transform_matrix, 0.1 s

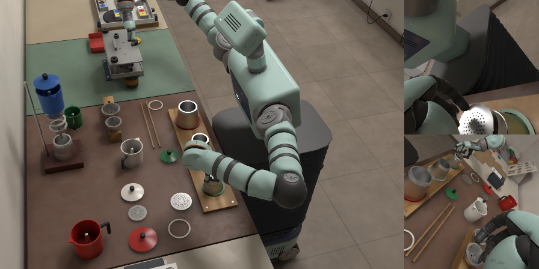R 471 -331 257, 0 0 -100, 9 100 0, 36, tips 13 6 95, 13 73 95, 5 37 62. L 313 252 83, 0 0 -100, 77 64 0, 26, tips 13 -14 91, 13 -66 91, 5 -37 53. Base. Camera 655 1101 1177, -23 -67 -70, -96 28 4
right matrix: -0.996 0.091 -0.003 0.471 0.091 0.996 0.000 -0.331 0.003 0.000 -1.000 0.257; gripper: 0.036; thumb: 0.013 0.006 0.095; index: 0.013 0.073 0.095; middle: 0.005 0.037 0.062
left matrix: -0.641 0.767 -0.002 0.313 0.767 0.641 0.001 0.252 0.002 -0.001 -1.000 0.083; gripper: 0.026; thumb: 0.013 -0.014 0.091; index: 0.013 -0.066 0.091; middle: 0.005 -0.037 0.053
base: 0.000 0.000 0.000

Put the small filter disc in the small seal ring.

right matrix: -0.996 0.091 -0.003 0.471 0.091 0.996 0.001 -0.331 0.003 0.001 -1.000 0.257; thumb: 0.013 0.005 0.094; index: 0.012 0.073 0.095
left matrix: -0.641 0.767 -0.001 0.312 0.767 0.641 0.001 0.252 0.002 0.000 -1.000 0.077; gripper: 0.011; thumb: 0.013 -0.019 0.089; index: 0.014 -0.060 0.090
